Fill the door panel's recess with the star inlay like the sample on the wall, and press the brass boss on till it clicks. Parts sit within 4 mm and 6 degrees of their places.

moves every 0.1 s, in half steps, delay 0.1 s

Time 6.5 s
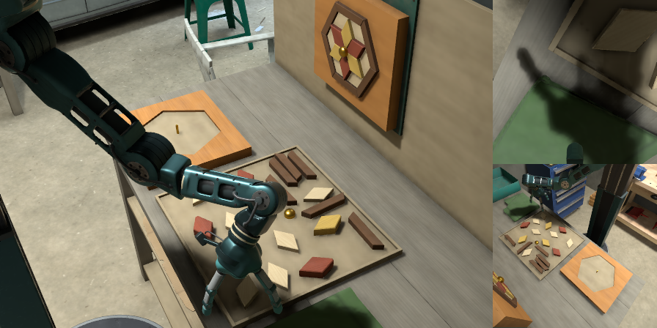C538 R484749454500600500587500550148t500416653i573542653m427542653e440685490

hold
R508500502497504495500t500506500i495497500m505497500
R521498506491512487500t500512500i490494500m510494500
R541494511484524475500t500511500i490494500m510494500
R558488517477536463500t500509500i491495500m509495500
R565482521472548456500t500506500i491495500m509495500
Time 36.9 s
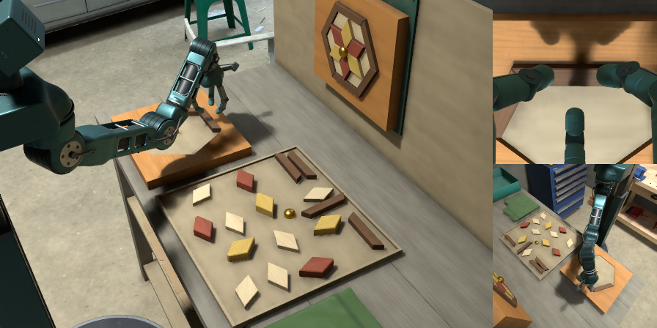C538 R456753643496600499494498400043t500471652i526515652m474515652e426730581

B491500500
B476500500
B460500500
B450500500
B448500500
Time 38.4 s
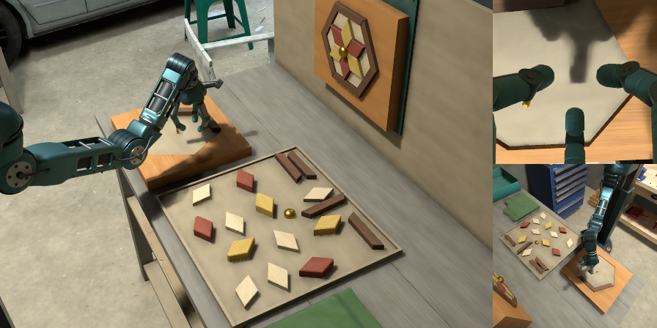C538 R449753616496600499481498402043t500471652i526515652m474515652e412730556

R504500498 B500500426
B500500421
B500500418
B500500417
B500500417
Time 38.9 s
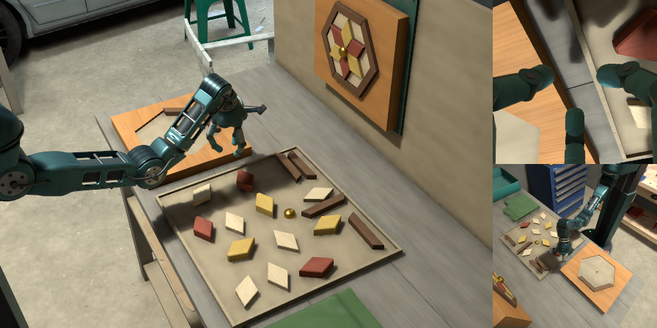C538 R479753581496600500455498411043t500471652i526515652m474515652e427730533

B500500419
B500500424
B500500430
R498500501 B500500438
B500500446
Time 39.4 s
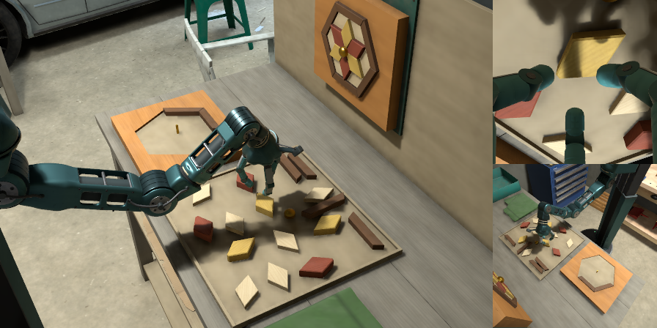C538 R498753540496600502432498426043t500471652i526515652m474515652e434730509

R499500503 B500500457
B500500468
R499500503 B500500480
R499500503
R500500504 B508500498
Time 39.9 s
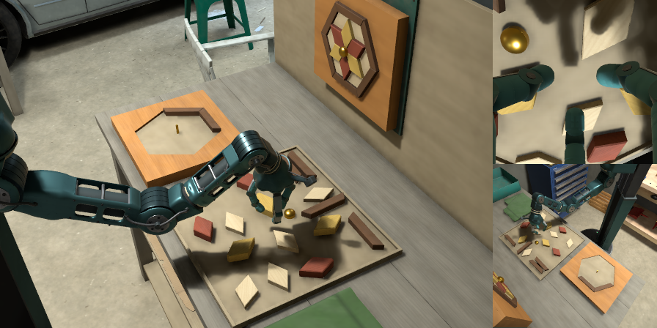C538 R502753520496600502424499435043t500471652i526515652m474515652e436730499

R499500503 B523500501
B540500501
B552500500
B558500500
B558500500
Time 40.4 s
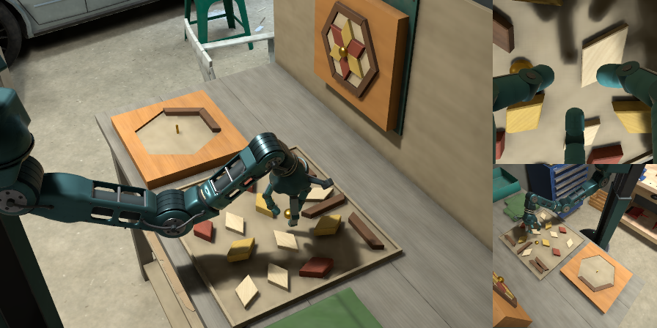C538 R518753516496600502424499435043t500471652i526515652m474515652e455730494

B552500500
B542500500
B526500500
B510500501
B501500508
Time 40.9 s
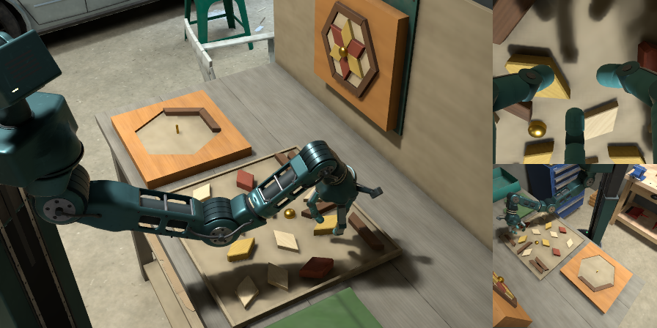C538 R540754510496600502424498435043t500471652i526515652m474515652e472730489

B499500519
R498498504 B499500533
B500500545
R504504503500498500500 B500500556
R499500503 B500500564
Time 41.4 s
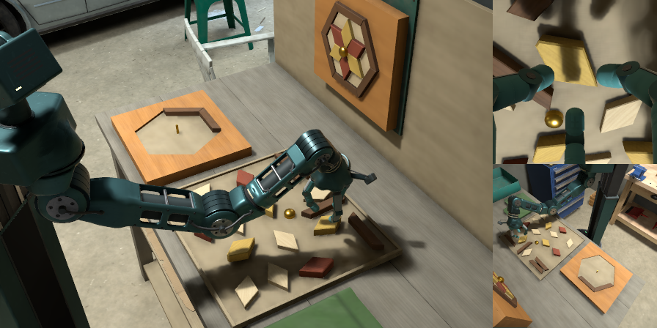C538 R535753527496600502431498428043t500471652i526515652m474515652e470730501

B500500572
B500500577
R501500502 B500500581
R501500502 B500500582
R498498500 B500500582
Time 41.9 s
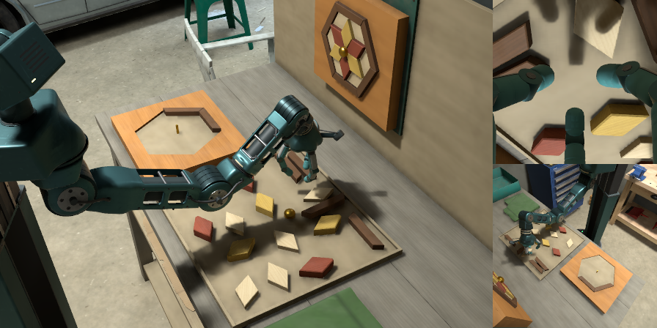C538 R518753568496600501453499412043t500471652i526515652m474515652e462730526

B500500579
B500500574
B500500567
B500500559
R502500498 B500500549
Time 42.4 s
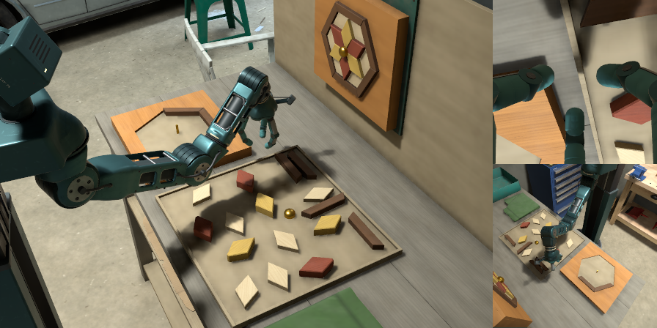C538 R490753602496600499478499402043t500471652i526515652m474515652e448730546

B500500538
B500500525
R502500498 B500500512
R503500496
hold
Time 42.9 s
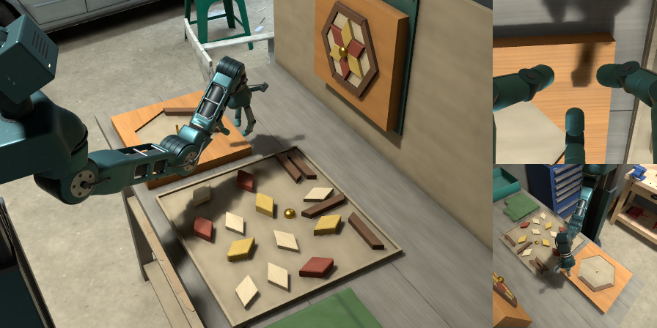C538 R478753613496600499488499401043t500471652i526515652m474515652e443730552

hold
hold
hold
E504500
E523497
E554493
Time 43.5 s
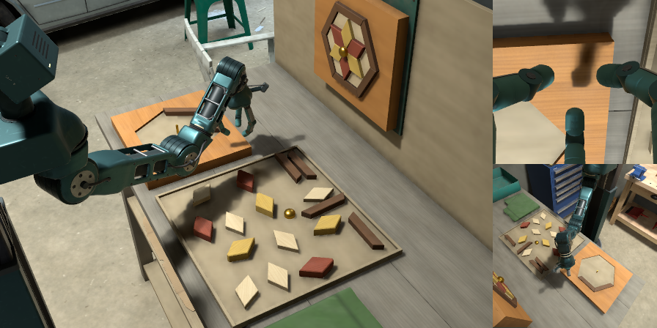C538 R478753612496600499488499401043t500471652i526515652m474515652e443730552

E589489
E614487
E622486
E612487
E584490
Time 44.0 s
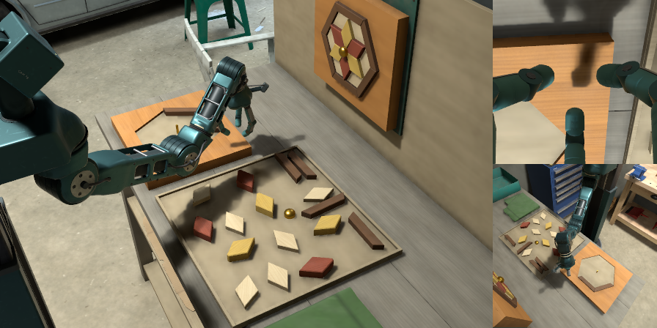C538 R478753612496600499488499401043t500471652i526515652m474515652e443730552

hold
hold
hold
hold
hold
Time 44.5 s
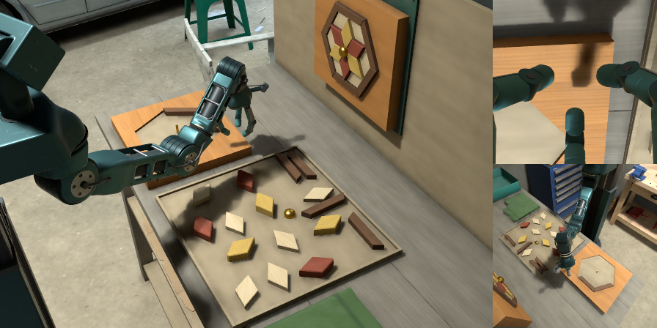C538 R478753612496600499488499401043t500471652i526515652m474515652e443730552

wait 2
R507492492500502500500i499499500m501500500
R517488479500506500500
R539488452500514500500
R559496426500522500500
R577500407499528498500
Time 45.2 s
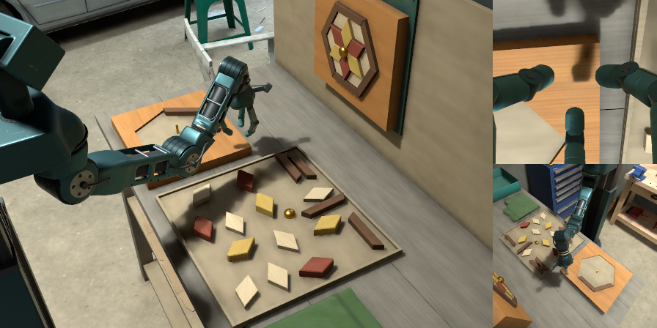C538 R483751606496600499481499402042t500471652i525514652m475515652e447732547

R585502398499530498500
R587500394499532498500
R589500393499532498500
R587500391499532498500
R587500391499532498500
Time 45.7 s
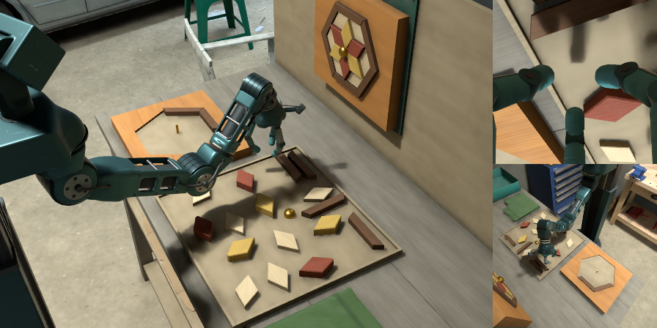C538 R505751579497600500455499411042t500471652i525514652m475515652e457734533

R587500394499532498500
R587500394499532498500
R589498393500532497500
R589498393500532497500
R589500393499532498500
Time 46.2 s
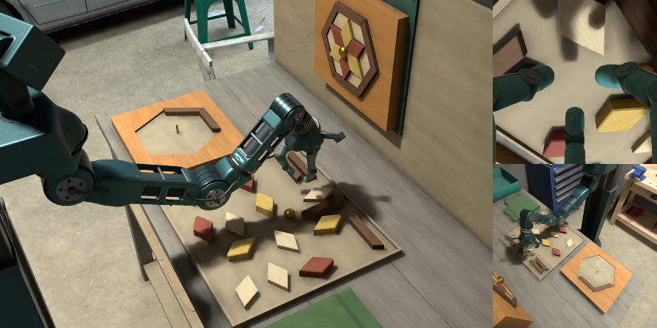C538 R528751551498600501431500427042t500471652i525514652m475515652e467730517

R587500394499532498500
R587498394498532497500
R585500395498530497500
R578506406498528497500
R564514422500524497500
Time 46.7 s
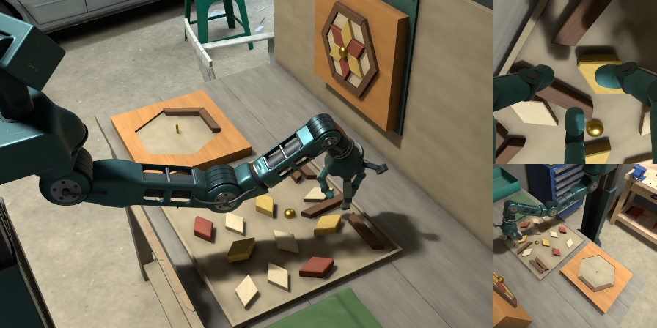C538 R550751524499600500414499449042t500471652i525514652m475515652e476717504

R541526452500516497500
R520534480
R508526497
hold
hold
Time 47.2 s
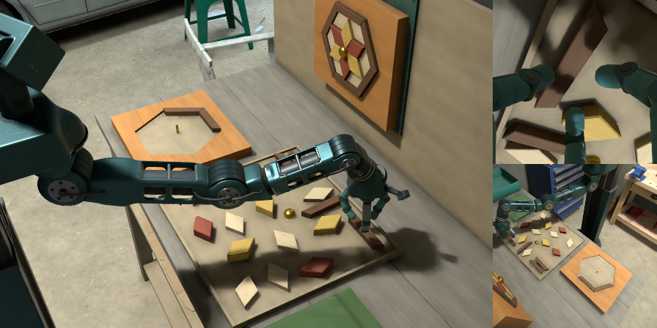C538 R558757515500600500410500457042t500471652i525514652m475515652e477712500

hold
R498500501
hold
R500510503
R500526503
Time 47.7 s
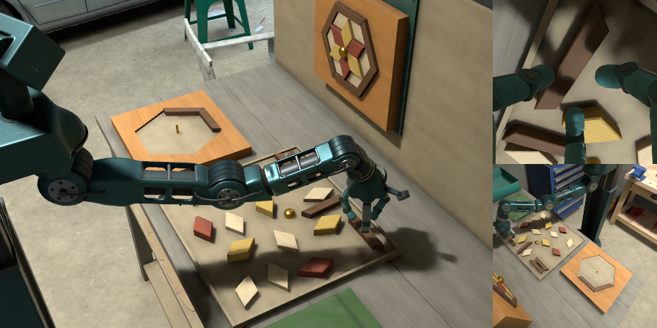C538 R557758515500600500410500457042t500471652i525514652m475515652e477713501

R498540501
R500546500
R500536500
R500516500
hold
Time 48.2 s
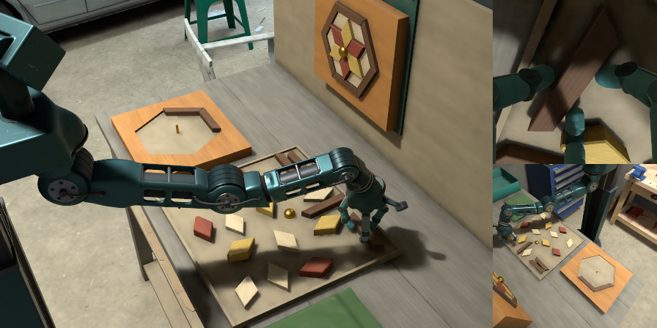C538 R557767515500600500410500457042t500471652i525514652m475515652e476716501

R500500500
hold
hold
Rt500505500i496498500m504498500
hold
Rt500505500i496498500m504498500
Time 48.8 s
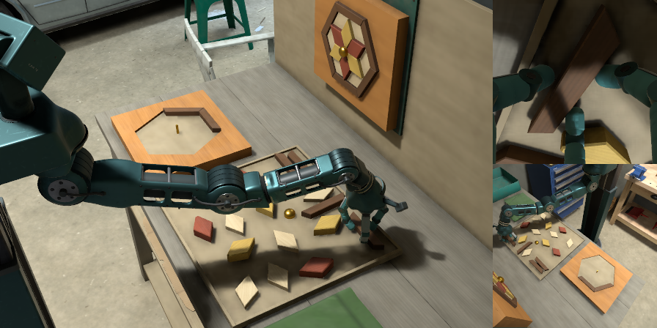C538 R557767515500600500410500457038t500473652i523514652m476514652e476716501

Rt500501499i498499499m502499499
Rt500504498i495497497m506497497
Rt500506498i493496497m508496497
R500488500t500506498m506496498
R500468500t500507498
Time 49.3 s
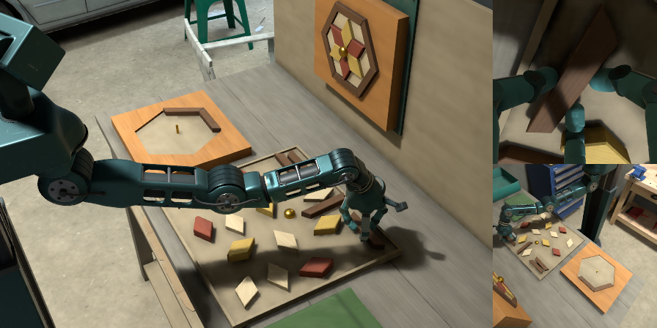C538 R557766515500600500410500457029t500475652i519511651m481511651e476716501

R496446508500498500500t500508497i497498499m503498499
R487430523500492500500i498498499
R470434549500482500500
R450456582500470500500t500507497i498497499m502497498
R433482606498460501500i498497499m502497499
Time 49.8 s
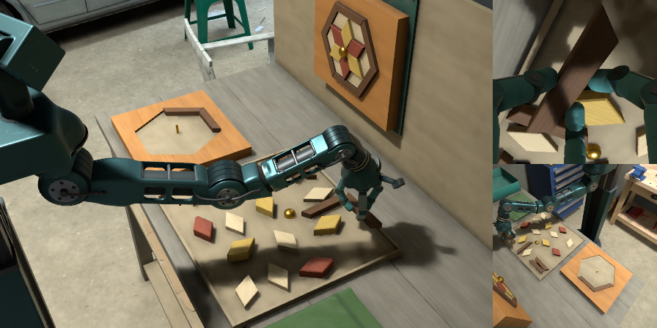C538 R552752525501600500415501447029t500475652i519511651m481511651e475717505

R425496615498458501500i498497499m502497499
R421500613501456502500i498496499m502497499
R417500611501456502500i498496499m502496499
R416498607501456502500i499496499m502496499
R413500606501458502500i499496499m502496499
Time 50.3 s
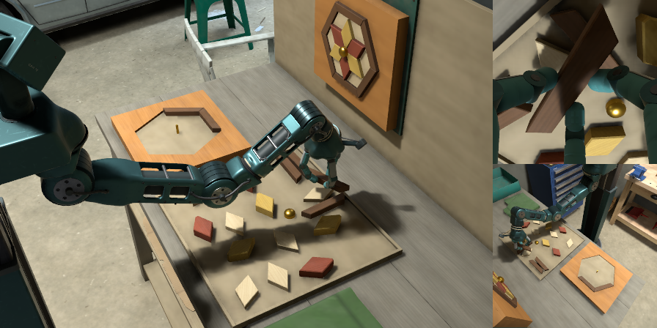C538 R531751553501600500442500419029t500475652i519511651m481511651e468727519

R410502606501458502500i499496499m501496499
R409500604501458502500i499496499m501496499
R405500600501458502500i499496499m501496499
R403498596500458500500i499496499m501496499
R402500595500458500500i499495499m501496499
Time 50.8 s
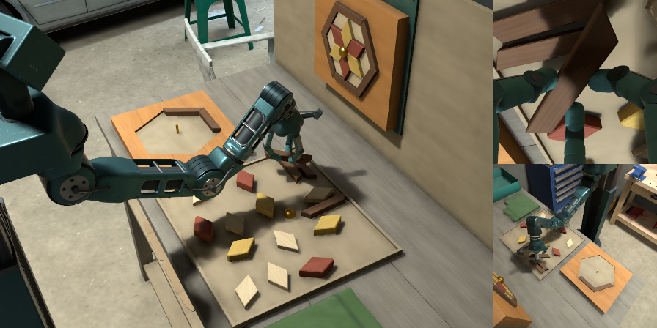C538 R507751580500600500476500403029t500475652i519511651m481511651e458732533

R399500592501456502500i500495499m501496499
R396500591501456502500i500495499m500496499
R394498588501458502500t500508497i500495499m500495499
R391498585500458500500i500495499m500495499
R390498581500458500500i500495499m500495499
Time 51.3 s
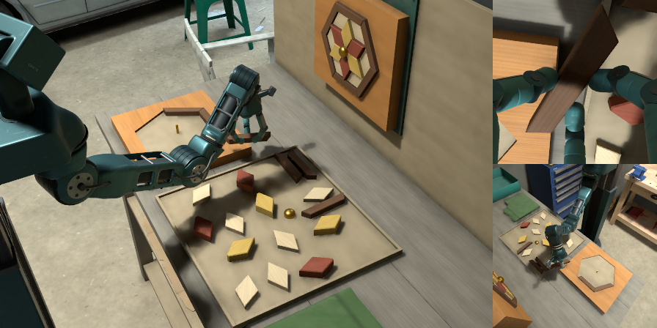C538 R481751603500600500514500401029t500475652i519511651m481511651e446733547

R389500579501458502500i500495499m500495499
R388500578501458502500i500495499m500495499
R386500574501456502500i500495499m500495499
R383500571500456500500i500495499m500495499
R381498568501456502500i500495499m500495499
